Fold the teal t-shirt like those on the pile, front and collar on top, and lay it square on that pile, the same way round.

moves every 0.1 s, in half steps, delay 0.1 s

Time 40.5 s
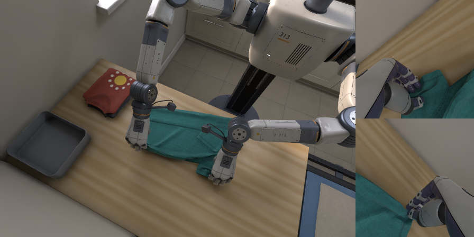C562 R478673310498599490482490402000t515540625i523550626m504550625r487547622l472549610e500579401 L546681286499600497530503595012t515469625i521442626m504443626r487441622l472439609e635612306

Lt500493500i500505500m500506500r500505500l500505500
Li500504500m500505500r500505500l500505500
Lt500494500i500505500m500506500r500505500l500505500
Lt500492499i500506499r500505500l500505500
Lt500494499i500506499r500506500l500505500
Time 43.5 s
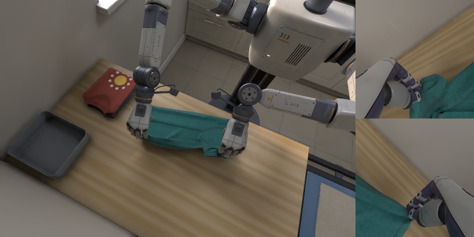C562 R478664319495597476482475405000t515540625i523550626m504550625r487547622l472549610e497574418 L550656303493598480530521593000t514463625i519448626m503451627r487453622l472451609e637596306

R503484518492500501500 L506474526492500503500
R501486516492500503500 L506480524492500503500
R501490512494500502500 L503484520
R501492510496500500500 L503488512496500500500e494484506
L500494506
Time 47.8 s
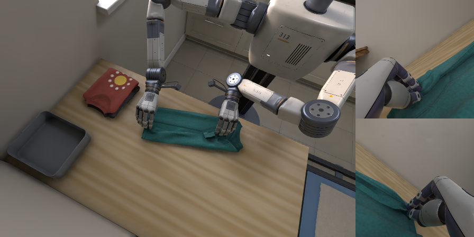C562 R481678334488576437485436425000t514540625i523550626m504550625r487547622l472549610e490605446 L554676328482581444524559577000t514462625i519448626m503451627r487453622l472451609e619622317

hold
R500500500502500500500t504531485i496482492m501492496r500501500l500501500 L500498500t503477491i501513495m501507496r500499500l500499500
R500498502t503516492i498494496m500501498r500508500l499505500e500494500 L500496502502500500500t502488495i502503498m501499498r500492501l499494501
R500496502504500500500t501496499i499511501m500514501r499515501l499516501e500486498 L500496504504500500500t501504498i502490499m501488499r499485501l498484501
R500496504t500485500i500516501m499517500r499518501l500523500e502486498 L500496504t500513499i500485499m501484500r500484500l500483500
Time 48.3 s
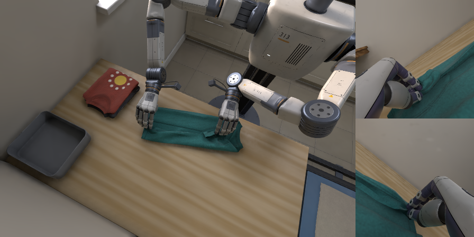C562 R481677334488577438485437424000t514541624i522553626m504553625r487554622l471554610e490604445 L554676329482582445525558578000t515461624i521446626m504447626r487446622l471445610e620621317

R500496504504500500500t501482500i499517499m500516500r501511499l501517500 L500496504504500498500t500516500i500484499m501487499r501489499
R500498504504500500500t500486501i499512499r501508499l501507499 L500496504t500512500i500490500m500490499r501492499l501494499
R502496506504500500500t500495500i499505499m500503500r501505499l501501499 L500494506504502498500t500504500i500497500r500494500l501495500
R503500512506500500500 L503500512506502498500m500497500r500496500
R501498516508500497500t500501500i500499500 L503500518510502497500
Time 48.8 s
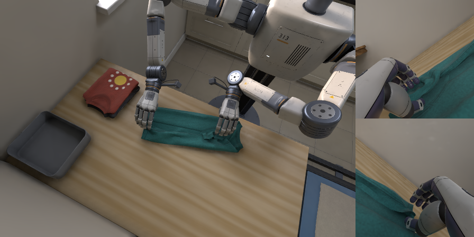C562 R481677335488579440485439422030t515524624i521569625m504569625r488568621l472570609e490603447 L555675330483584448526555579029t515475624i521431625m504432625r487432622l472431609e620621316

R503498522510500497500l500501500 L504498524514504497500e510520497
R504498528512500497500e509508540 L506496528518504495500e514524495
R506498530516500497500e511508541 L508496532520504493500e514524495
R506494528516500497500e510500535 L508492530518506493500e508514497
R506486524516498497500e509472517 L506488528516506493500e506502496
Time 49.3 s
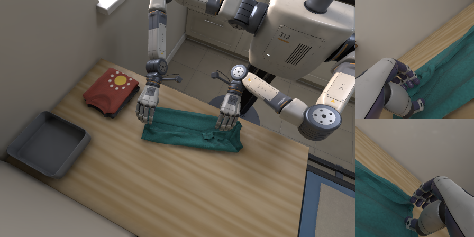C562 R482676343490586450484449415028t515525624i521568625m504569625r488569621l473571609e493604457 L557674338486591462532541586029t515475624i521432625m504431625r488431622l473429610e623626315

R503482522516498497500 L505484522516504495500e506502496
R499476518516500497500 L505480516516504495500e512508493
R497472512516502497500 L505476508516504495500e515508491
R496470506516500497500 L502474502514506495500e515498489
R496468502514500497500 L502472500512506495500e511488489
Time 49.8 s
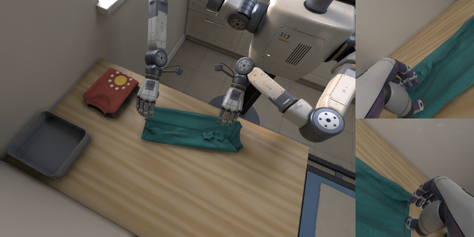C562 R483671347493592463483462409028t515525624i521568625m504569625r488569621l473571609e495587453 L558669342489596475537527589029t515475624i521432625m504431625r488431622l473429610e626627313

R494464502514500499500 L504468500510504495500
R496464502514500499500 L506466498510504495500e509476489
R498460500514500497500 L506462496510504495500e509460487
R498460498514500497500 L506462496508504495500e509450487
R498462498512500497500 L508464495508504495500e509444489
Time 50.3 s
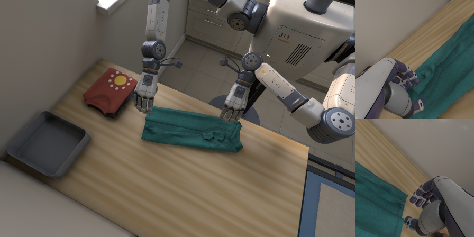C562 R482661348495596474482473405028t515525624i521568625m504569625r488569621l473571609e500572447 L559661342492598483541519589029t515475624i521432625m504431625r488431622l473429610e628619310

R498468500510500497500 L508470495508502497500e509448491
R500476500508500499500 L506478498506502498500e509458491
R498482500 L502484498e508472497
R500492500502500500500 Le502488498
hold
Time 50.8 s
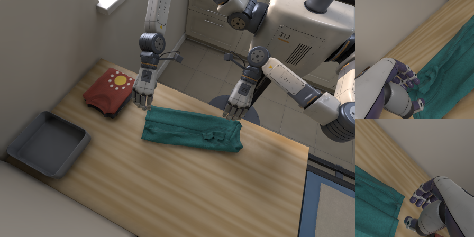C562 R482655348496598479482479404028t515525624i521568625m504569625r488569621l473571609e503565445 L560655341494599487543514589029t515475624i521432625m504431625r488431622l473429610e630610308

hold
hold
L496500494504498500500t500505500i500494500m500494500r500494500l500494500e502490500
L491500489506494498500t500517500i500482500m500485500r500488501l500482500e498484502
L483502479510488497500t500520500i500480500m500484500r500481500l500482499e498480502
